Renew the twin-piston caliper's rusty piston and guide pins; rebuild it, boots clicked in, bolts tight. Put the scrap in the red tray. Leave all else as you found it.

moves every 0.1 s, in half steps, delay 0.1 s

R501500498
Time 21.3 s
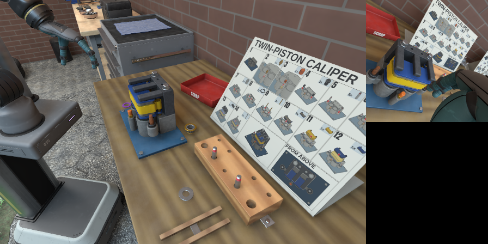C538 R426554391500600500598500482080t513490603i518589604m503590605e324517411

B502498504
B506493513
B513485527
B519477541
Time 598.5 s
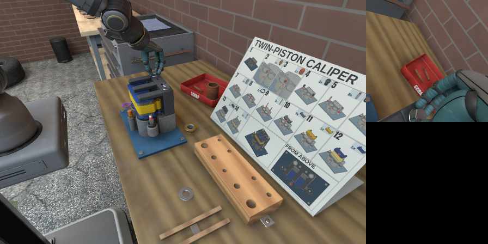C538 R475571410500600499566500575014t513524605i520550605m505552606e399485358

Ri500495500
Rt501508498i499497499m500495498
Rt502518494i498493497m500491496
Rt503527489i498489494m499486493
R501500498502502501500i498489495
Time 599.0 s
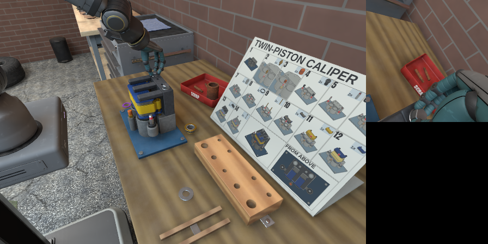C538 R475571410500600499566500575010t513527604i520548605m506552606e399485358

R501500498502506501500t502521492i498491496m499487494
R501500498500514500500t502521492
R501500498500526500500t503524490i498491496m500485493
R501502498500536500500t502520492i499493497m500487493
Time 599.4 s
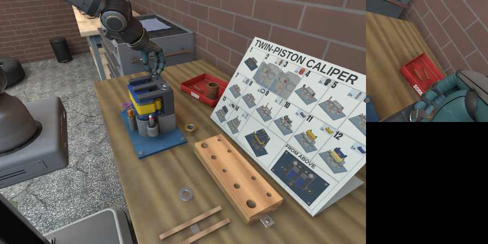C538 R475571410500600500570500571009t512527604i519547604m505552606e398484358

R501502498500546500500
R501502498500550500500t503521492m498485493
R501500498500552500500t505524490i498492497m497483492
R501500498500552500500t506526488i497491496m497481490
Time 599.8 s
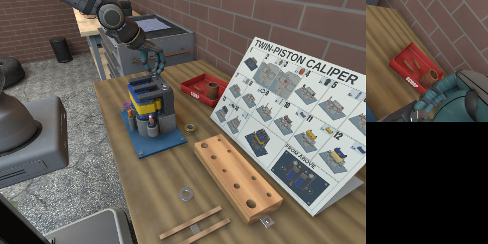C538 R474571410500600500585500553008t509528604i520545604m506553606e396484359

R502500496499552502500t508528487i497491496m498480489
R504500497500550500500
R504500497500536500500t510528487i498489496m499480490
hold
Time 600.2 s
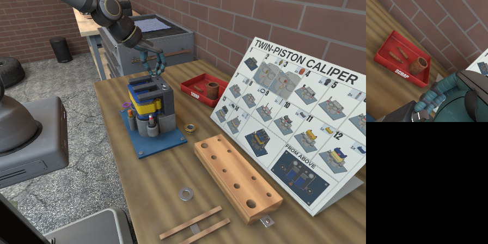C538 R474571410500600500595500530007t506529603i520545604m505553606e395484360

Rt513528487m499478489
hold
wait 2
Rt509519492i497494497m501486493
Rt502505499i499499500m500497499
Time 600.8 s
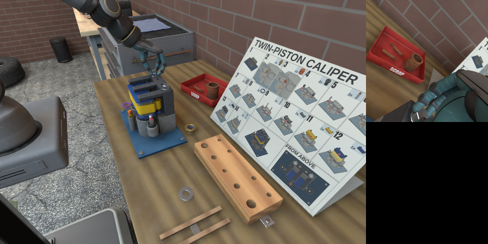C538 R474571410501600500596499527006t508529603i521544604m503552606e395484361

Rt500499500i500501500m500501500
Rt500499500i500501500m500502500
Rt501498500i500502500m500503500
Rt501498500i500503500m500503500
Rt502493500i501511500m500506500
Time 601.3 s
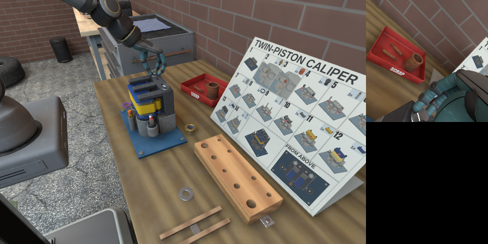C538 R474571410500600500596500527011t507526604i521545604m503555606e395484361

Rt504491500i500517500m501508499
Rt504493500i499517500m502508499
Rt503496501i498509501
Rt502499501i499501501m502500500
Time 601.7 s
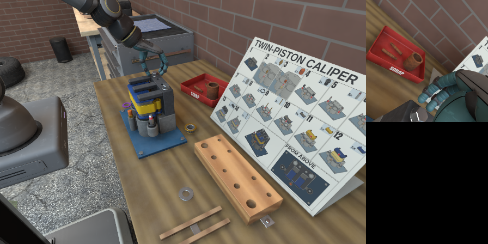C538 R475571410500600500596500526031t511518604i521563604m504563605e395484361

Rm501498500
hold
hold
R501492498500498500500t501499500i500501500m500501500
R501482498500496500500t501493500i500506500m500506500
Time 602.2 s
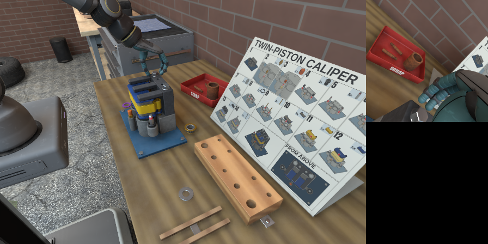C538 R475571410500600500596500526030t512518605i520561605m505561605e395484361

R498474495500494500500t500490500i500510500m500510500
R497468489500492500500t500491500
R491458475500492500500
R485446460500490500500
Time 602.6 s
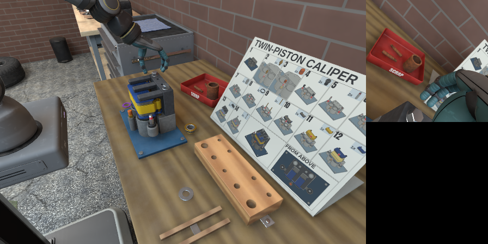C538 R474567409500600500596500529047t512510605i521569605m505570605e393483358

R479430446500492500500
R473420436502490501500
R470414432502492501500e426502443
R470414432501490503500
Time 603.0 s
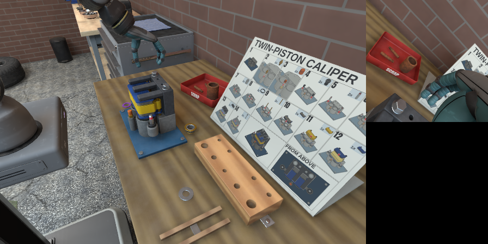C538 R471557401501600500594499534050t513508605i521570605m505571605e384483349

R475424440499492502500
R479436450499490502500
R486458466500492500500
R493480478500492500500
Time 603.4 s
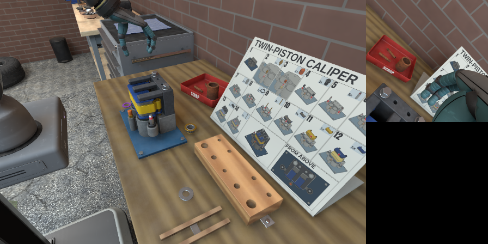C538 R467545392500600500592500538050t513508605i521570605m505571605e375484343

R498502490500492500500
R500516496499492502500
hold
R503510499
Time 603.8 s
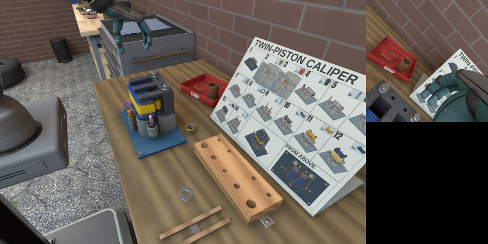C538 R466545391500600500591500542050t513508605i521570605m505571605e375484342

R503504499500498500500
hold
hold
hold
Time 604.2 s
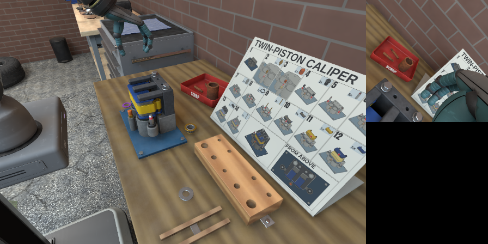C538 R466546390500600500590500543050t513508605i521570605m505571605e375484342

hold
hold
hold
R504502500
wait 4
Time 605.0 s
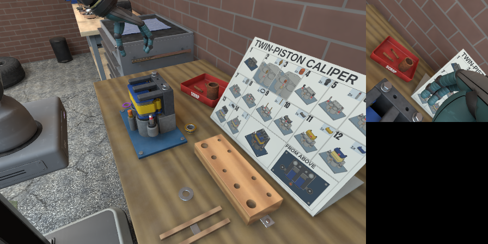C538 R466546391500600500590500543050t513508605i521570605m505571605e375484342

hold
hold
hold
hold
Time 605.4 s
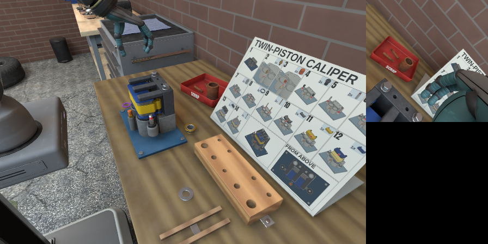C538 R466546391500600500590500543050t513508605i521570605m505571605e375484342

hold
hold
hold
hold
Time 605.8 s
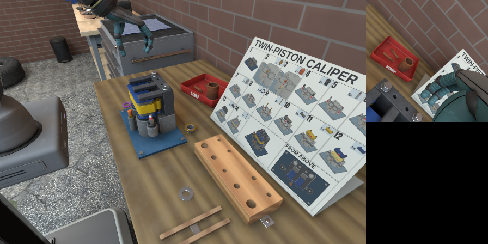C538 R466546391500600500590500543050t513508605i521570605m505571605e375484342

done
